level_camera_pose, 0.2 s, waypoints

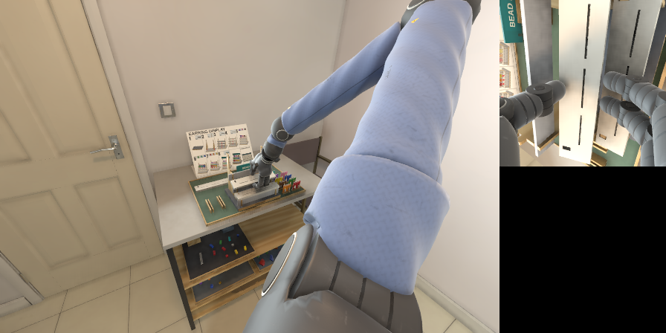R 27 516 821, -25 84 48, 38 55 -75, 41, tips 0 -31 176, 15 32 178, -15 32 178. Base. Head -62 28. Camera 654, 0 48 88, 100 0 0
R507629455475584548538555425041t500500500i500500500m500500500 B500500500 E500500

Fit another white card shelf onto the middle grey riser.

R507629456475584548538554425025t500514496i500490498m500490498
